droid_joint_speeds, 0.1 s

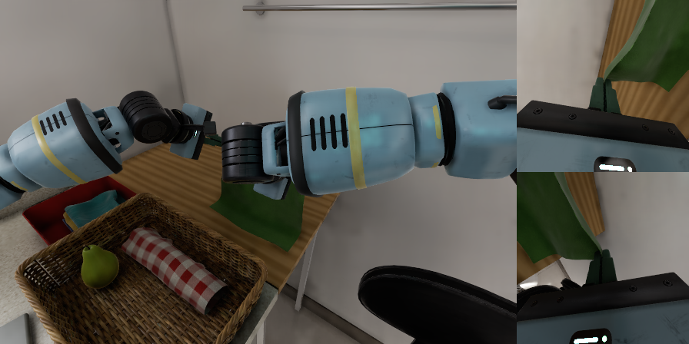R joints 134 -2 -111 87 64 -91 24, 582 4 1111, 74 -34 -58, 53 -24 82, 2. L joints 104 48 -74 95 64 -51 -62, 677 210 1117, 75 -34 -57, -52 24 -82, 2. Torso joints 458. Base. Head 10 35. Camera 168 15 1392, 81 14 -57, 17 -99 0

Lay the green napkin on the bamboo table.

[-0.15, 0.06, -0.11, -0.08, -0.16, 0.14, -0.01, 1.00, -0.14, -0.16, -0.03, -0.26, -0.11, 0.21, -0.06, 1.00, 0.001, 0.000, 0.000, 0.00, 0.00, 0.00]
